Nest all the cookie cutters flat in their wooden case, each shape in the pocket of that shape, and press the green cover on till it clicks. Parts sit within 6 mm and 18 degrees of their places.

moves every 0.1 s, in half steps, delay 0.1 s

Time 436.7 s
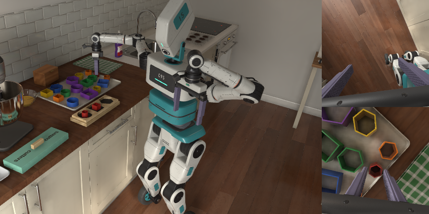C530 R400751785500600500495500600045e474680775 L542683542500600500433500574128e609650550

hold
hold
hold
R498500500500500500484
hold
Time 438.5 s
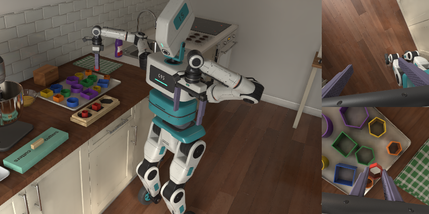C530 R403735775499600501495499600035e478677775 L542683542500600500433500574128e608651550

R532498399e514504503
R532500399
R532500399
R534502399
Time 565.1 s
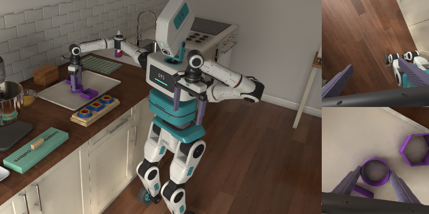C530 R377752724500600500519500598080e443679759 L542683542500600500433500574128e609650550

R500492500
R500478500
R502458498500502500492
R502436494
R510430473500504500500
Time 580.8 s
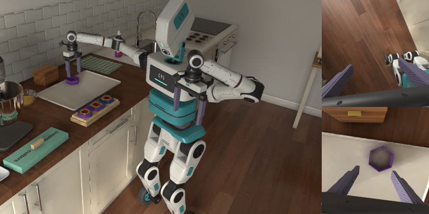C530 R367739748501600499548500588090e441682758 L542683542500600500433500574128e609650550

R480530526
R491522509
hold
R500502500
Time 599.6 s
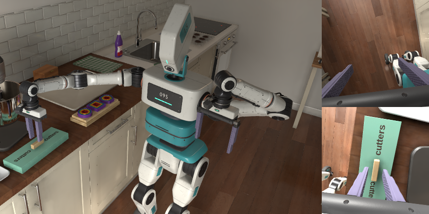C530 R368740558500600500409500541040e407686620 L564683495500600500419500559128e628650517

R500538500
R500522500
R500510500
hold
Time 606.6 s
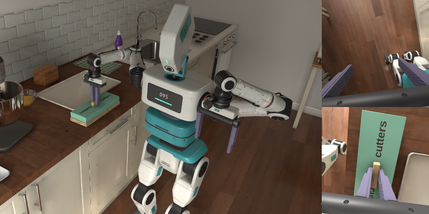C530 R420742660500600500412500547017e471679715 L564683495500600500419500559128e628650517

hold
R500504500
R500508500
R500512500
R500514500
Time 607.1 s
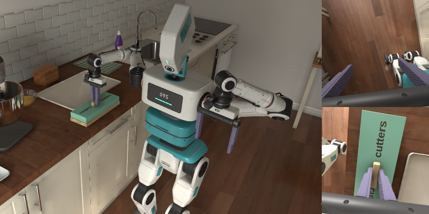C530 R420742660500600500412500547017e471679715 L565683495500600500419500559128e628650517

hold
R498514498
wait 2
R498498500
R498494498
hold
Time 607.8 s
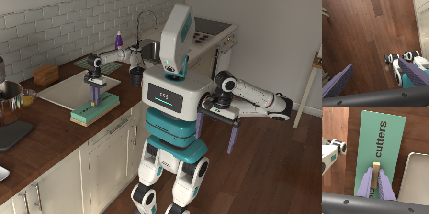C530 R420742660500600500412500547017e471679715 L565683495500600500419500559128e628650517

hold
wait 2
R500498500
hold
hold
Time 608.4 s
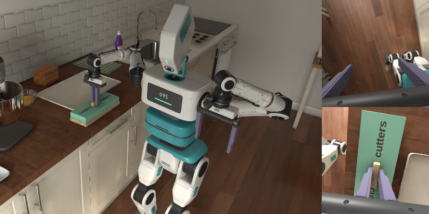C530 R420742660500600500412500547017e471679715 L564683495500600500419500559128e628650517

hold
R500500500500500500523
hold
hold
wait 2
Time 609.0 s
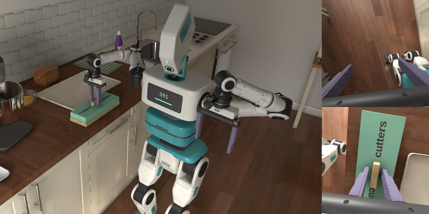C530 R420742660500600500412500547040e471679715 L564683495500600500419500559128e628650517

hold
R502494500
R502478500
R502460500
R500440500
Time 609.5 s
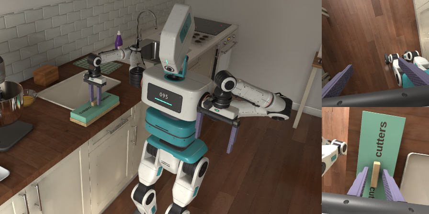C530 R420740660500600500412500547040e471679715 L564683495500600500419500559128e628650517

R500424500e486492497
R500408500e477486494
R500406500e483462491
R500420500e491452491
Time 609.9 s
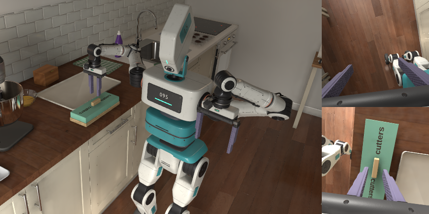C530 R420724660500600500412500547040e468676714 L564683495500600500419500559128e628650517

R500440500
R500462500
R498480500
hold
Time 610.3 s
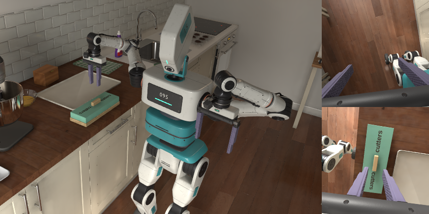C530 R420710660500600500412500547040e466669713 L564683495500600500419500559128e628650517

R500498500
hold
hold
hold
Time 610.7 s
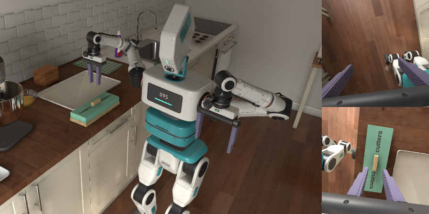C530 R420709660500600500412500547040e466669713 L564683495500600500419500559128e628650517

hold
hold
hold
hold
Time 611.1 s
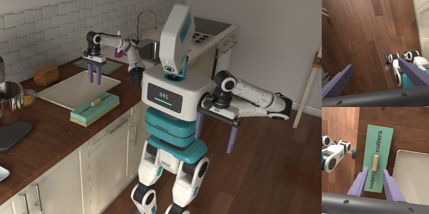C530 R420709660500600500412500547040e466669713 L564683495500600500419500559128e628650517

hold
hold
hold
hold
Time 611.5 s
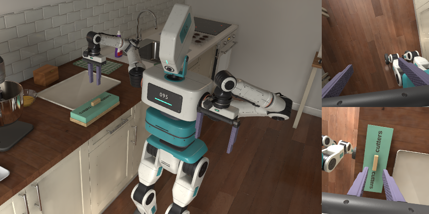C530 R420709660500600500412500547040e466669713 L564683495500600500419500559128e628650517

done
